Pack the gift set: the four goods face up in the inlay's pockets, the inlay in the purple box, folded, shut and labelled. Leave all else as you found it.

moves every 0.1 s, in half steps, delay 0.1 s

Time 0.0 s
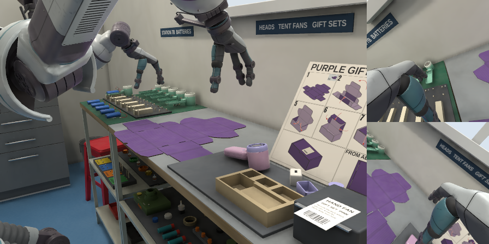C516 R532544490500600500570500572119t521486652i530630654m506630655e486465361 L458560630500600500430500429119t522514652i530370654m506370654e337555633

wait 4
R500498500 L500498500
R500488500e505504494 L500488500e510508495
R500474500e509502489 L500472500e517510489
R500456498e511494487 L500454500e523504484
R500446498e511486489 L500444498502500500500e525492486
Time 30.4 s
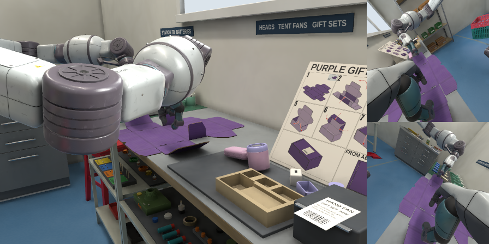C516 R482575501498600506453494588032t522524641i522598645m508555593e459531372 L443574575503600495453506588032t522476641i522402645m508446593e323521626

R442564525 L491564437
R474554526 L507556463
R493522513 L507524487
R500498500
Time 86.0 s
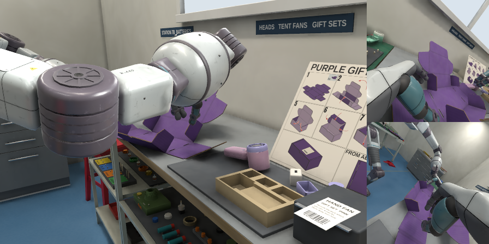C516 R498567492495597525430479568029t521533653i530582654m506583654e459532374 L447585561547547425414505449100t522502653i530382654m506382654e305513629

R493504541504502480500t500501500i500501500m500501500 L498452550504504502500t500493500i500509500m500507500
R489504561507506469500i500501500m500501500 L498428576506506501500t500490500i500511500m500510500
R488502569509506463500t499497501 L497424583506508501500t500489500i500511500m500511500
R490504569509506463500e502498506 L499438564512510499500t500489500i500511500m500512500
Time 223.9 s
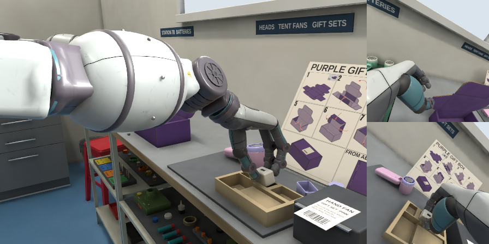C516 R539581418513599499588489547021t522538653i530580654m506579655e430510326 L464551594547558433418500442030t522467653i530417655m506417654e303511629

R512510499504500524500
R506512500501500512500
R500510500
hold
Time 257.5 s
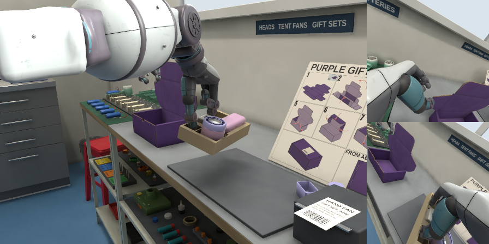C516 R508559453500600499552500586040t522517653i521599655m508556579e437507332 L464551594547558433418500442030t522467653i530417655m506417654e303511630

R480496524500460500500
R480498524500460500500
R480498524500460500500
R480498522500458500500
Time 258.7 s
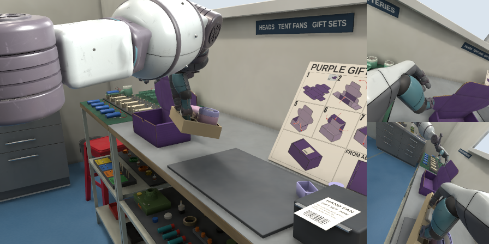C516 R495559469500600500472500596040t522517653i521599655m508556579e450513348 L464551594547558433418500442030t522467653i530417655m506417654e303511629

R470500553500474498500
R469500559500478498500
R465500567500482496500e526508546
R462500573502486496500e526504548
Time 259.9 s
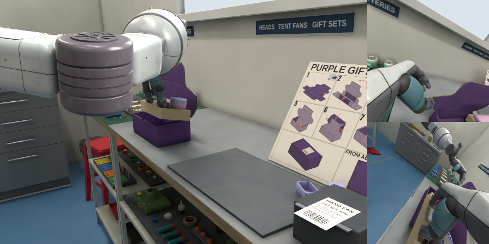C516 R473561518507600503452501588040t522517653i521599655m508556579e466519385 L464551594547558433418500442030t522467653i530417655m506417654e303511629

R468510573505500492500e511510555
R477510562507500491500e508506544
R480514554507500489500
R484514549507500489500t500524496
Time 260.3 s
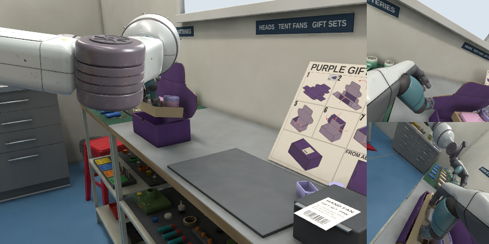C516 R468563532512599506452501588040t522517653i521599655m508556579e468520395 L464551594547558433418500442030t522467653i530417655m506417654e303511629

R489508531
R495502512
R500498500
hold
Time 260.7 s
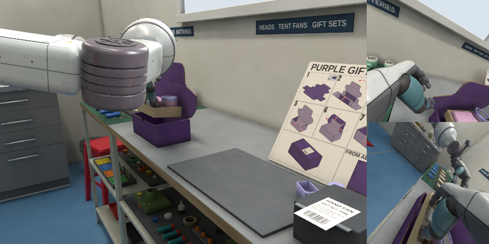C516 R466565536515599507452501588040t522517653i521599655m508556579e468522398 L464551594547558433418500442030t522467653i530417655m506417654e303511629

hold
hold
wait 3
R502498502502498498500
R504500504
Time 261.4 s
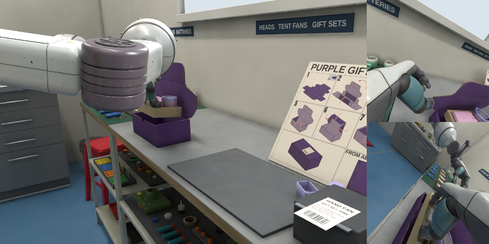C516 R466565536515599508452500588040t522517653i521599655m508556579e468522398 L464551594547558433418500442030t522467653i530417655m506417654e303511629

R504506506
R504512504
R504524504
R504534502
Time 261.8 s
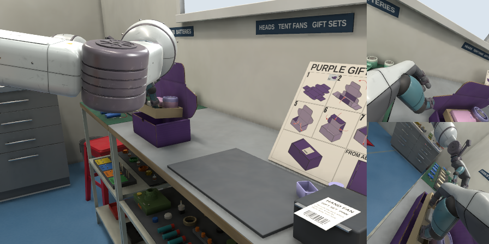C516 R467566537515598508452500587040t522517653i521599655m508556579e468522399 L464551594547558433418500442030t522467653i530417655m506417654e303511629

R502544502
R500544502e496518498
R500542502e498512498
R500540502
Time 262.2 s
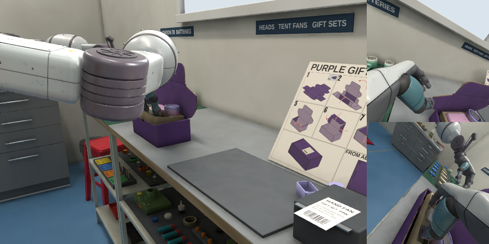C516 R468574537515598508452500588040t522517653i521599655m508556579e468526399 L464551594547558433418500442030t522467653i530417655m506417654e303511629

R502536502
R500530502
R500526500
R498524500
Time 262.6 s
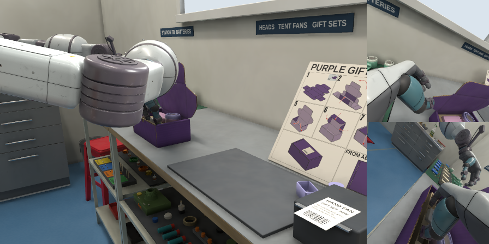C516 R468582538515598508452500588040t522517653i521599655m508556579e467530399 L464551594547558433418500442030t522467653i530417655m506417654e303511630

R498526500
R498524502
R500514502
R500504500
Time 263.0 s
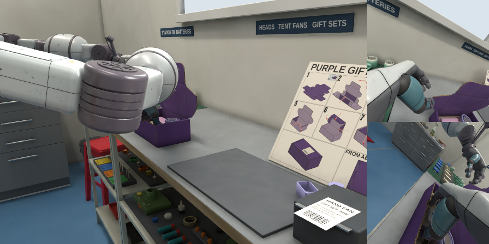C516 R468587538515598508452500588040t522517653i521599655m508556579e466532399 L464551594547558433418500442030t522467653i530417655m506417654e303511630

hold
hold
hold
R500500500t500512499i501487499
Rt501500500i500499500
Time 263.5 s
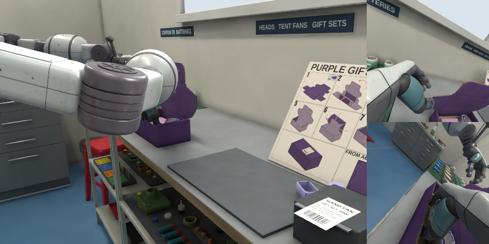C516 R468588538516598509452500588040t521517653i521599655m508556579e466532399 L464551594547558433418500442030t522467653i530417655m506417654e303511630

Rt500499500i500501500
R500500500
Rt499500500i500501500
Rt500499500
Rt500496500i500504500m500500501
Rt500492500i500508500m500499506
Rt500491500i500509500m500498509
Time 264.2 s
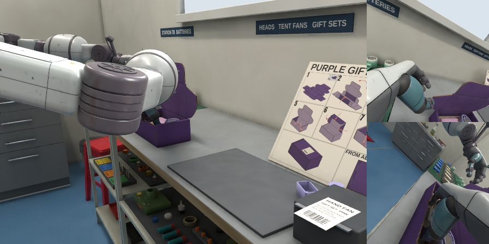C516 R468588538516598509452500588046t521513653i521602655m508556579e466532399 L464551594547558433418500442030t522467653i530417655m506417654e303511630

Rt500495500i500505500m500498509
Rt500499500i500501500m500500507
Rm500500505
Ri500499500m500501504
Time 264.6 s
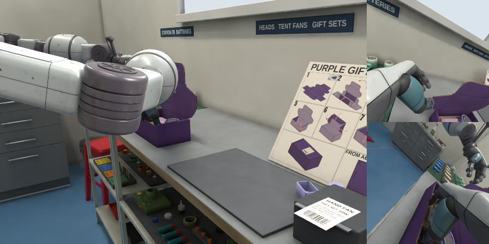C516 R468588538516598509452500588056t521506653i521610655m508554590e466532399 L464551594547558433418500442030t522467653i530417655m506417654e303511630

hold
hold
R502490504495500510500
R505480508490502519500
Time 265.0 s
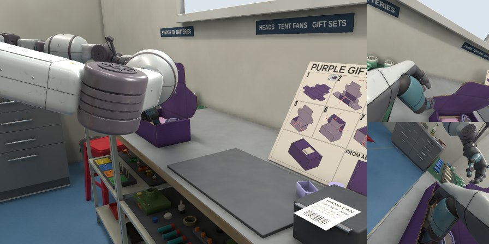C516 R468588538515598508452500588055t521506653i521609655m508555593e466532399 L464551594547558433418500442030t522467653i530417655m506417654e303511630

R507472509488502521500
R505468508488502519500e508480529
R504454506493502513500e508474521
R504440504497502506500e509468511
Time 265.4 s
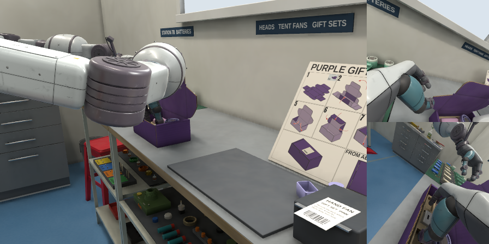C516 R468581539501600500453500588055t521506653i521609655m508555593e468529406 L464551594547558433418500442030t522467653i530417655m506417654e303511630

R502430502
R500434502
R500456502
R500484500
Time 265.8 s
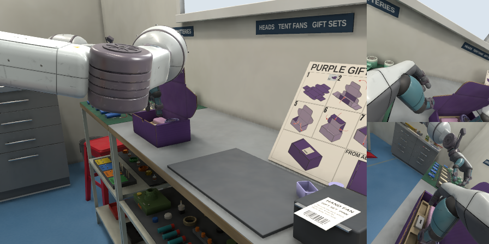C516 R469568540500600500453500588055t521506653i521609655m508555593e469524407 L464551594547558433418500442030t522467653i530417655m506417654e303511630

hold
hold
hold
hold
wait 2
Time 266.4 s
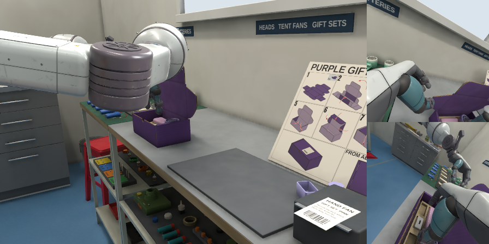C516 R469568539500600500453500588055t521506653i521609655m508555593e469524407 L464551594547558433418500442030t522467653i530417655m506417654e303511630

R519500460500506500500t500503500i500497500
R539500418500510500500t500506500i500493500e491494416
R553498389500514500500t500509500i500490500e487488393
R551498389500514500500t500511500i500489500e481490395
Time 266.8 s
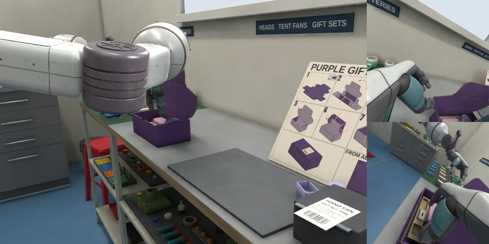C516 R475568527500600500458500591047t521511653i521603655m508555593e468522394 L464551594547558433418500442030t522467653i530417655m506417654e303511630

R549500394500516500500t500510500i500489500e478492402
R550500398500514500500t500510500i501489500e474492404
R550500398498514502500t500509500i501489500e472488408
R552500397498514502500t500509500i501489500e471486414
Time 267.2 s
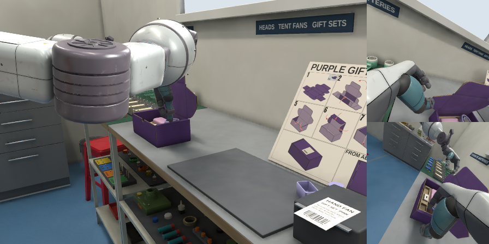C516 R483568508501600500467500594031t521522653i522592655m508555593e464521379 L464551594547558433418500442030t522467653i530417655m506417654e303511629

R554500397498516500500t500510500i501489500e469486420
R558502401500516500500t500510500e468488424
R565502408500518500500t501511500i501495500e471488436
R575504413500518500500t500502499i500496499e476486450
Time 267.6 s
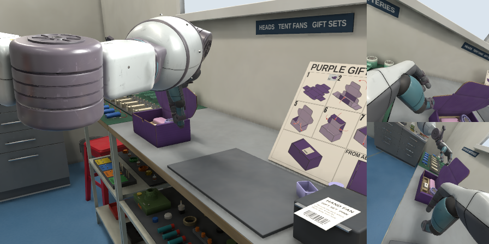C516 R494568487500600500477500597014t521533654i523580655m508555593e457519362 L464551594547558433418500442030t522467653i530417655m506417654e303511630

R580506419498520500500t501511497i502486497m500500497
R584508423498522500500t500501500i500498500m500499500
R586508425500522500500t500503500i500499500
R588508424500522498500t501511497i502492497m500500498
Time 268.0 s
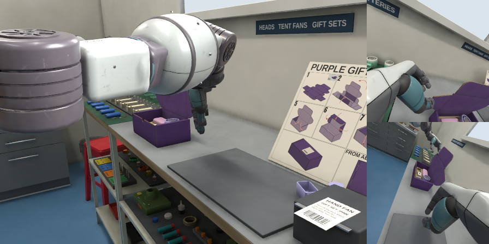C516 R512570469499600500493500600004t522540653i524574654m509554592e452517353 L464551594547558433418500442030t522467653i530417655m506417654e303511629

R588506422500522498500t500500501i500503501m500500501e488490479
R588506424500522498500t500503500i500498500m500501500
R586506425500524498500t499493502i498508502m500500502
R586508425498524500500i499504501
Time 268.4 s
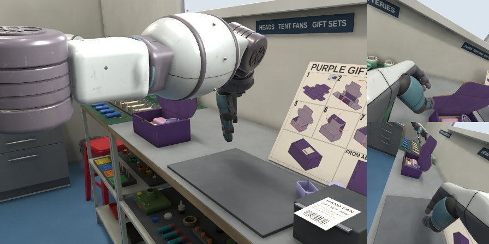C516 R527571456500600500506500600000t522543653i524572654m509554592e450516350 L464551594547558433418500442030t522467653i530417655m506417654e303511630

R588506422498522498500
R588508424500522498500e504494504
R588508424500522498500
R586506425500522498500
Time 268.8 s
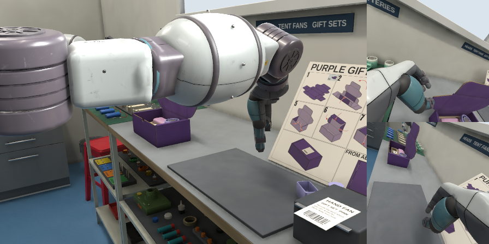C516 R547573438500600500524500597005t521540653i524576655m509554593e450516350 L464551594547558433418500442030t522467653i530417655m506417654e303511630

R586508425498522498500
R586508425498522498500
R588508424498524498500e519498531
R588506424500524498500e525494538
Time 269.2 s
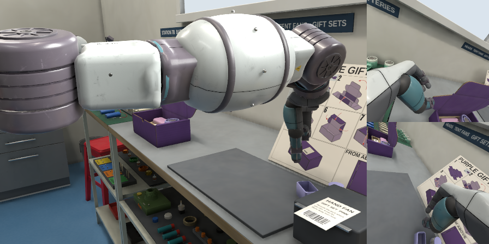C516 R562574424499600500537500593005t521540653i524576655m509554593e452517354 L464551594547558433418500442030t522467653i530417655m506417654e303511630

R588508426500522498500
R581506431498520498500
R552506455498514498500
hold
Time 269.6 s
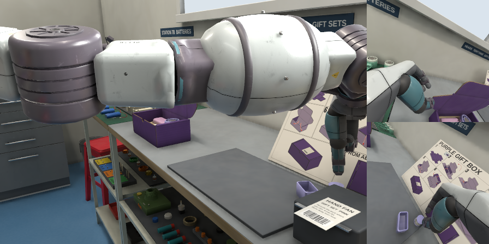C516 R579576409499600501551500586005t521540653i524576655m509554593e459516365 L464551594547558433418500442030t522467653i530417655m506417654e303511629

R502500500
hold
hold
hold
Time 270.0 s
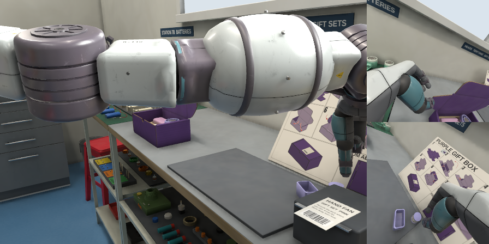C516 R579575408500600500551500586005t521540653i524576655m509554593e459516365 L464551594547558433418500442030t522467653i530417655m506417654e303511630

hold
hold
hold
R493514507500496500500
R485528513500494500500
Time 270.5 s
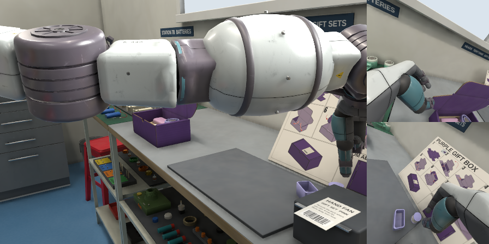C516 R579576408500600500551500586005t521540653i524576655m509554593e459516365 L464551594547558433418500442030t522467653i530417655m506417654e303511630

R483536515
R487532509500496500500
R492528505
R498524502
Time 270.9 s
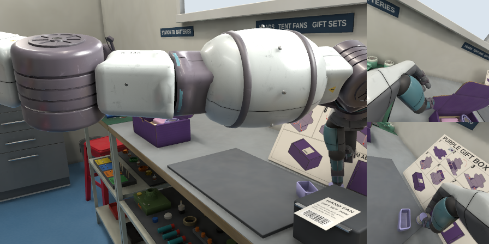C516 R576582411500600500548500588005t521540653i524576655m509554593e458519363 L464551594547558433418500442030t522467653i530417655m506417654e303511630

R500514500
hold
R500502500
Ri500501500
hold
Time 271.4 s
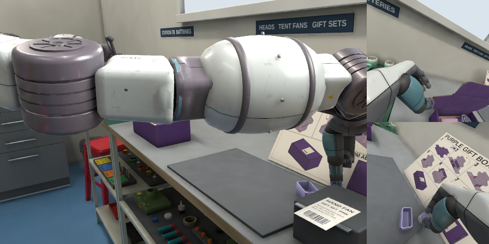C516 R576584411500600500548500588005t521540653i524576655m509554593e458520364 L464551594547558433418500442030t522467653i530417655m506417654e303511630

Rt500503500i500498500
Rt500505500i500496500
hold
Rt500505500i501495500
Rt500505500i501495500
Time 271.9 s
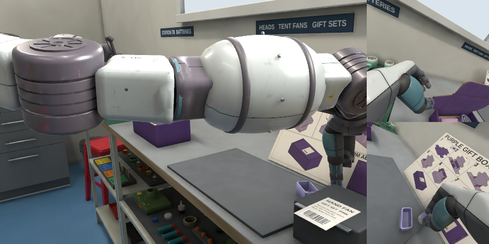C516 R576584411500600500548500588000t521543653i524573655m509554593e458520364 L464551594547558433418500442030t522467653i530417655m506417654e303511630

Ri501495500
Rt500504500i500501500
Rt500502499i500497499
Rt501509497i502490497m500500498
Rt502515494i503482494m500499496
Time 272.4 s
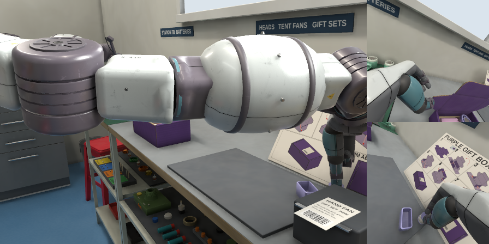C516 R576584411500600500548500588000t521547653i524571655m509554592e458520364 L464551594547558433418500442030t522467653i530417655m506417654e303511630

Rt502519493i503480492
Ri503480492m500500496
Rm500500496
Rm500500496
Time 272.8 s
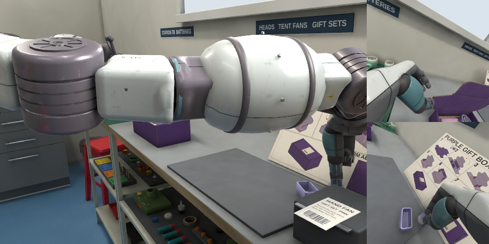C516 R576584411500600500548500588000t522546653i524570655m509554588e458520364 L464551594547558433418500442030t522467653i530417655m506417654e303511630

Rm500500496
R500502498
R500482498m500500496
R500456498e501476492
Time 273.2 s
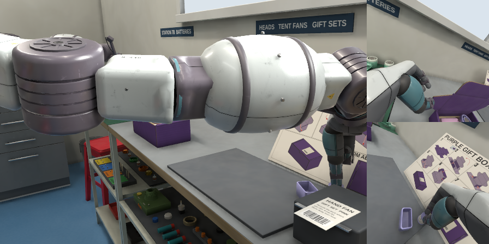C516 R576583411500600500548500588000t522546653i524570655m509554583e458520364 L464551594547558433418500442030t522467653i530417655m506417654e303511629

R496438502t501517494i503483494m500500496e501468486
R489438509500498500500t501511496i502489496m500501497
R464454529500488500500t501509497i502491497
R442468553500480500500m500502499
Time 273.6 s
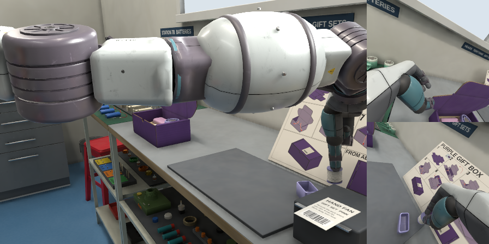C516 R575573412500600500547500588000t522546653i524570655m509555579e457516361 L464551594547558433418500442030t522467653i530417655m506417654e303511629

R422484571500472502500i502490497
R414488575500470502500t501512496i502488496e481498469
R410490578500470502500t501514496i502486495e486496475
R410488578500470502500t501515495i502485494e488496481
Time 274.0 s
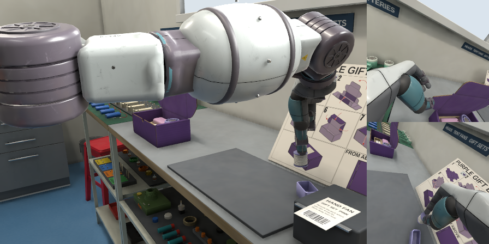C516 R559569426501600499530501595000t522546653i525570655m509556579e453515355 L464551594547558433418500442030t522467653i530417655m506417654e303511629

R408490580502468502500t501517494i502483493e493502489
R410490580502468502500t502519493i503481492e498500494
R410490580502468502500
R410488582500470502500i503481493
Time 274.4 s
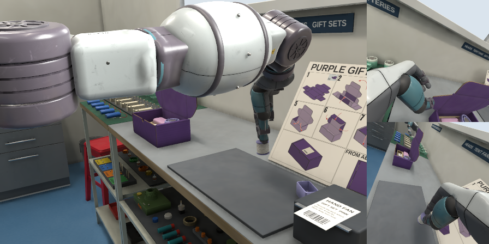C516 R542567442501600500509500600000t522546653i525570655m509556579e451514351 L464551594547558433418500442030t522467653i530417655m506417654e303511629

R410490580500470502500
R410490582500468502500e507502513
R410490580502468502500e512502519
R410488580500468502500e514504525
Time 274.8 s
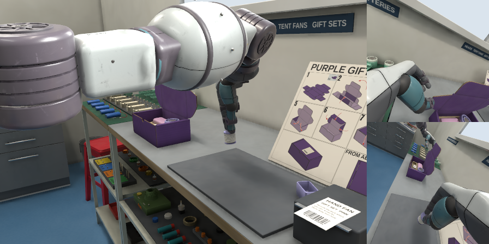C516 R522564460502600500485501599000t522546653i525570655m509556579e453515353 L464551594547558433418500442030t522467653i530417655m506417654e303511630

R410490580500470504500e514506527
R412490580500470502500
R412490580500470502500
R414490581500472502500
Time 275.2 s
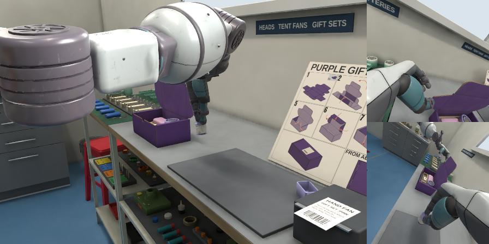C516 R504562476501600500465501594000t522546653i525570655m509556579e456516360 L464551594547558433418500442030t522467653i530417655m506417654e303511629

R421492587500476502500t501514495i502486494e524506552
R429494592500482502500t500508497i501491497e527504560
R440496599502490502500t500509497i501490497e528506566
R447498605i501491497e526510572
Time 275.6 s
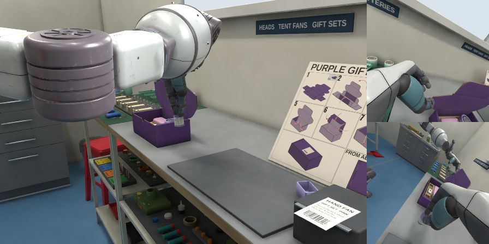C516 R490560495500600500453500588000t522546653i524570655m509556579e461518371 L464551594547558433418500442030t522467653i530417655m506417654e303511630

R451500606e527506580
R453500608500500500500
R453502608t501511497i502489496
R455500606t501513496i502487496
